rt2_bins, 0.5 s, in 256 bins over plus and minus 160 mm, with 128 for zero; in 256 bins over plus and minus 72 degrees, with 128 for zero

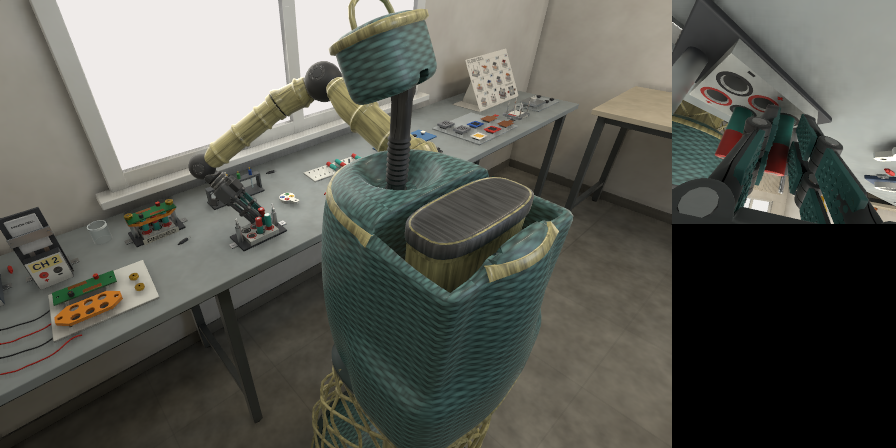R 632 72 909, -55 -43 -71, 61 -79 0, 20. Base. Camera -427 508 1637, 66 -48 -58, -61 -79 -3

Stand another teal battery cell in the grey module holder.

0 128 128 126 128 128 128 187 128 128 128
